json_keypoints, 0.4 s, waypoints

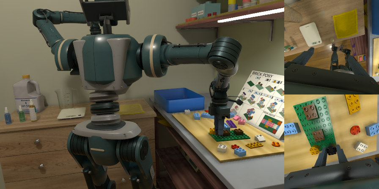R 128 -474 59, -1 0 -100, -91 -42 1, 30. L 380 260 402, 0 0 -100, 0 -100 0, 110. Base. Camera -897 -471 465, 92 32 -23, 32 -95 -4
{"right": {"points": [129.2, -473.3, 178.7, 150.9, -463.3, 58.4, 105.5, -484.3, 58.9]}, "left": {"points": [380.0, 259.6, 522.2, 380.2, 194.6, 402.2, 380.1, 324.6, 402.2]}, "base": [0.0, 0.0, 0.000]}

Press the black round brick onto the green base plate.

{"right": {"points": [128.0, -472.9, 167.0, 136.5, -468.6, 46.9, 117.6, -477.5, 47.1]}, "left": {"points": [380.1, 259.7, 521.8, 380.2, 194.7, 401.8, 380.1, 324.7, 401.8]}, "base": [-0.1, -0.1, 0.000]}
